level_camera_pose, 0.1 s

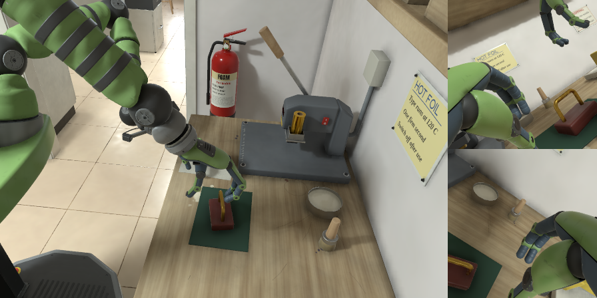R -7 529 519, 0 100 0, 100 0 -5, 70, tips 15 -1 145, 23 83 144, 6 83 144. L -61 634 749, 63 68 -37, -59 73 35, 49, tips 15 -9 146, 23 -74 144, 6 -73 144. Camera 722, 3 61 79, 100 -5 0
R498632380500600500600500495070t500500500i500500500m500500500 L485658437563568463441573535049t500500500i500500500m500500500

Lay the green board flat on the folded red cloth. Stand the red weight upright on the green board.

R498632379500600500600500495069 L485658437563568463441573535050t500501500
